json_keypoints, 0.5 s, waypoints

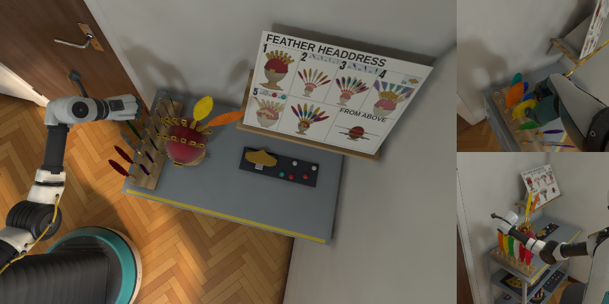R 626 -473 276, 22 1 -98, 28 -96 5, 12, tips 15 28 124, 15 66 125, 6 44 74, -10 40 66, -21 39 60. Base. Camera 207 -776 1171, 28 -2 -96, -2 -100 1
{"arm": {"points": [599.9, -473.9, 393.3, 621.8, -457.4, 275.4, 630.9, -487.9, 277.1], "thumb": [15.2, 28.2, 124.1], "index": [14.9, 66.2, 125.3], "middle": [5.9, 43.9, 74.0], "ring": [-9.8, 39.9, 65.9], "little": [-21.4, 38.7, 59.8]}, "base": [0.0, 0.0, 0.000]}

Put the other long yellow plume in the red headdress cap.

{"arm": {"points": [600.2, -474.1, 393.1, 623.6, -463.0, 275.4, 629.5, -482.8, 276.5], "thumb": [15.3, 34.9, 124.2], "index": [15.8, 56.6, 125.4], "middle": [6.2, 44.2, 73.7], "ring": [-9.8, 39.9, 65.8], "little": [-21.0, 39.2, 59.5]}, "base": [0.0, -0.1, 0.000]}
